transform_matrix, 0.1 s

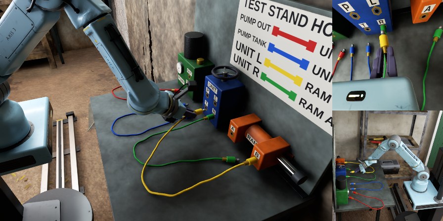R 648 -219 95, 81 5 -58, 6 -100 0, 9. Base. Camera 372 -734 551, 27 75 -60, 93 -36 -2
matrix: 0.582 0.064 0.810 0.648 0.034 -0.998 0.054 -0.219 0.812 -0.004 -0.583 0.095; gripper: 0.009
base: 0.000 0.000 0.000

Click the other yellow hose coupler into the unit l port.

matrix: 0.581 0.003 0.814 0.666 0.005 -1.000 0.000 -0.208 0.814 0.004 -0.581 0.102; gripper: 0.000
